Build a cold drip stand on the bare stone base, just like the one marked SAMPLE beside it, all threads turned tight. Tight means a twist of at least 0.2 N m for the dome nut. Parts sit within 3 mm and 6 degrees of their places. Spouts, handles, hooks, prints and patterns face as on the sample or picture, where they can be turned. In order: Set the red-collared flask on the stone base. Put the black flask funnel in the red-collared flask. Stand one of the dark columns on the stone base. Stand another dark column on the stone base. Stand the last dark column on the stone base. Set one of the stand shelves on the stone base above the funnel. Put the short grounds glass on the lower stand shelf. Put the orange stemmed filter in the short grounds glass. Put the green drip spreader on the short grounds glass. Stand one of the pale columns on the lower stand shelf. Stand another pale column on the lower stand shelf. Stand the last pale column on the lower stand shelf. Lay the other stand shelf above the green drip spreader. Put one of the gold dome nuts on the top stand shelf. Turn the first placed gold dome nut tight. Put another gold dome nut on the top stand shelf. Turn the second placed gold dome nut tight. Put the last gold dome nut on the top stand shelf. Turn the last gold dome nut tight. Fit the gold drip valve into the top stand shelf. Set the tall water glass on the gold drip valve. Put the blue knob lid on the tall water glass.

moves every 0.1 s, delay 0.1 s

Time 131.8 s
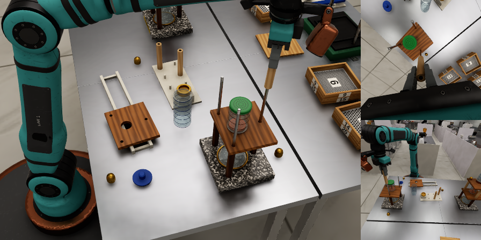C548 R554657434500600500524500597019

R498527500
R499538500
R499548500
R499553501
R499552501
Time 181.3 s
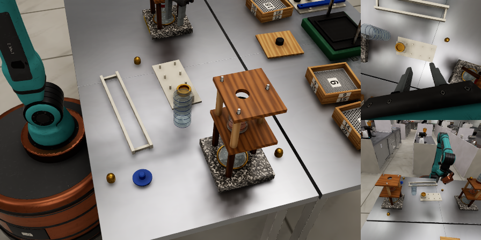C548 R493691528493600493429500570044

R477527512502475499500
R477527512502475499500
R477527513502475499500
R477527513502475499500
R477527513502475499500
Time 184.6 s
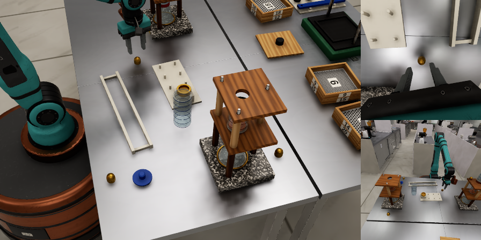C548 R457737549500600500413500450044

R498510499
R498519498499499500500
R499525499
R499526499
R499524499
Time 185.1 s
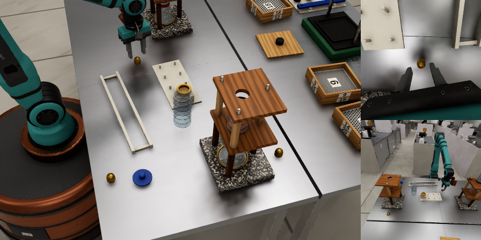C548 R457744548500600500414500449044

R499518499
R499513499
R499507500
hold
R500500500
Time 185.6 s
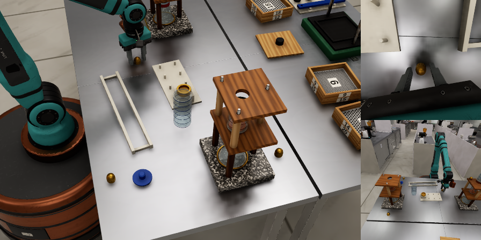C548 R457750548500600499414500449044

hold
hold
R499499500500500500469
hold
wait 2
R500495499
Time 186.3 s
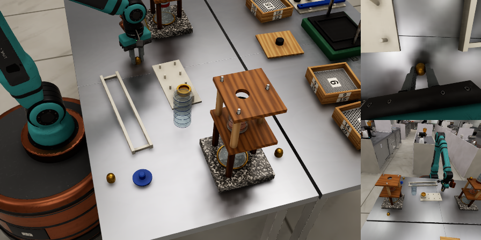C548 R457751548500600499414500449024

R500488499
R503475495
R508461489
R516451480500499500500
R525447470
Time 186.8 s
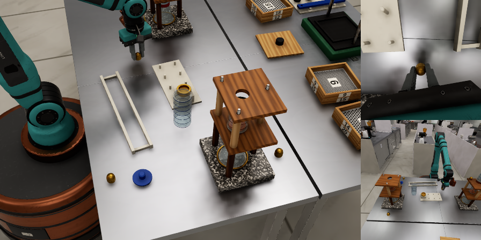C548 R458742546500600500414500449024

R531449462500498500500
R535453457500497500500
R538456454499497500500
R540459452499496500500
R541462450
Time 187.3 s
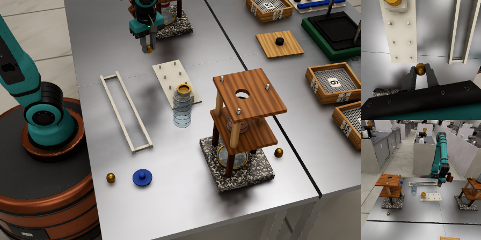C548 R472723531500600501416500446024

R542464449499496500500
R542464449
R542465449499496500500
R542465449499496499500
R543465449499496499500
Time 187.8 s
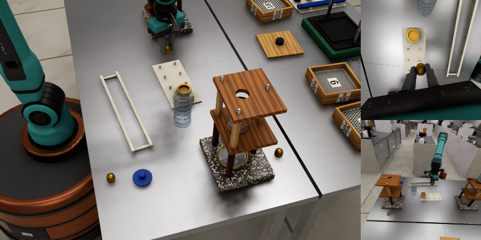C548 R487709512500600500418500442024

R542465449499496500500
R543465450499497500500
R542465450500497500500
R542465450500497500500
R542464450500496499500
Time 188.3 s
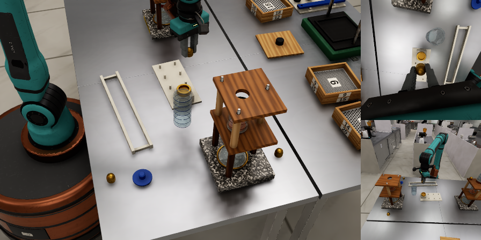C548 R506694490500600501422500438024

R541465450499496500500
R541464450499496500500
R541465450499497500500
R541465450499497499500
R541465450499497499500
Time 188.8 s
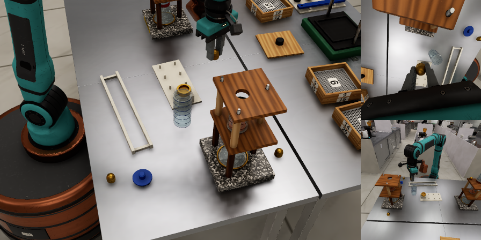C548 R524680469499600501425500434024

R541465450499496499500
R542467450500496500500
R543471449500497500500
R543476449500497500500
R540485452
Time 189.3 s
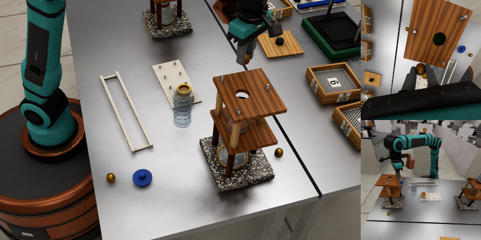C548 R541666448500600501428500430024

R534498459
R524508470
R514514483
R505513493
hold
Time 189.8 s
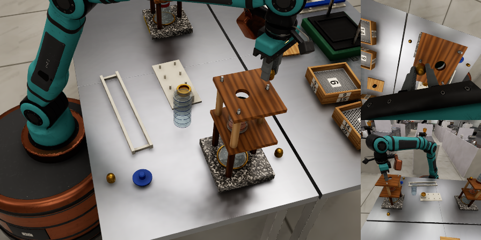C548 R553668434499600500429500429024

hold
hold
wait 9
R498501500
R499503500
R499505500
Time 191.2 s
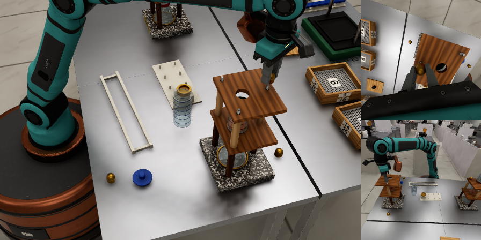C548 R554669434500600500429500429024

R500505500
R499505501
R499505501
R498505500
R498505500
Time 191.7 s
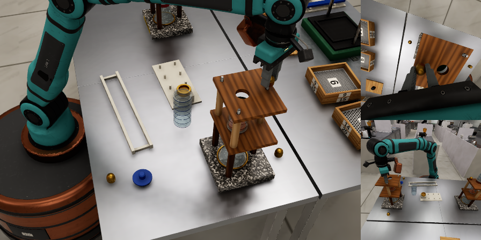C548 R554672434500600500429500429024

R498505500
R499505500
R499505500
R499504500
hold
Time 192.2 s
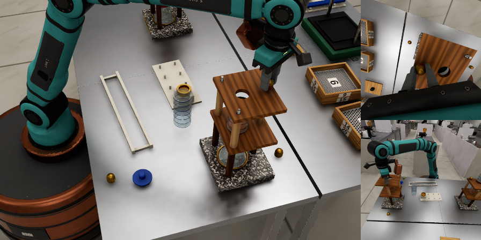C548 R554675434500600500429500429024

R499498500
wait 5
R498498500
R498499500500503499500
R498499500500522500500
R498499500500544500500
R498499500500562500500
R498499500500569500500
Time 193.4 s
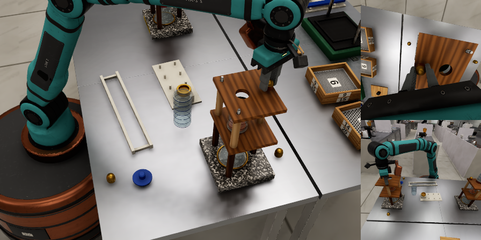C548 R554675434500600500417500444024

R497499500500571500500
R497499500500571500500
R497499500500572500500
R497499500500572500500
R497499500500572500500
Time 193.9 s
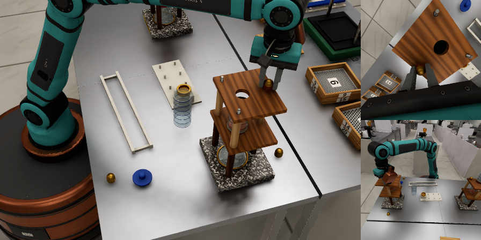C548 R554675434500600500408500538024

R497499500500572501500
R497499500500572501500
R497499500500572501500
R497499500500572501500
R497499500500572501500
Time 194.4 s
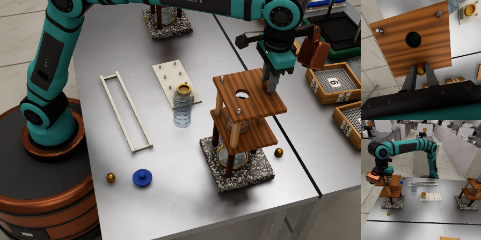C548 R554676434500600500474500597024

R497499500500571501500
R497499500500571501500
R497499500500572500500
R497499500500572500500
R497499501500572500500
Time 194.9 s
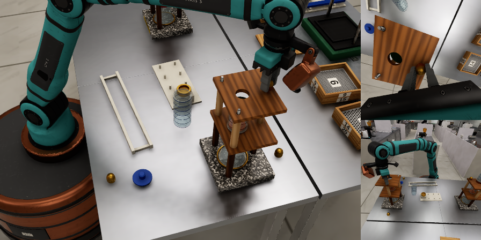C548 R554676434500600500575500566024

R497499501500572500500
R497499501500572500500
R497499501501572500500
R497499501501571500500
R497499501501571500500
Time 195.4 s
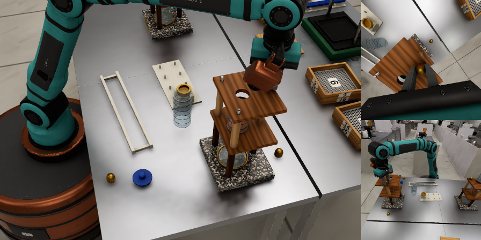C548 R554676434500600500595500470024

R497499500500572500500
R497499500500572501500
R498499500501572501500
R498499500501568500500
R498499500500549500500
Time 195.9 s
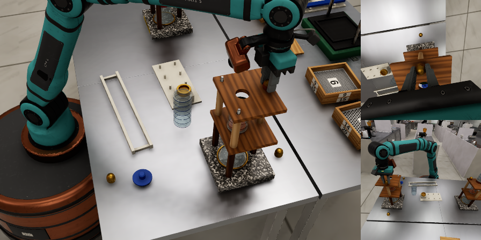C548 R554676434500600500525500403024

R498499500500527500510
hold
hold
hold
R498499501500496500500
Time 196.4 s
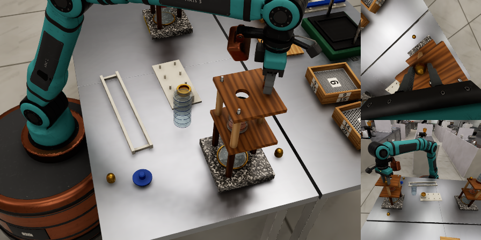C548 R553676434500600500482500402034

R498499501500477500500
R498499501500455500500
R499498500500437500500
R499498500500429500500
R499498500500427500500
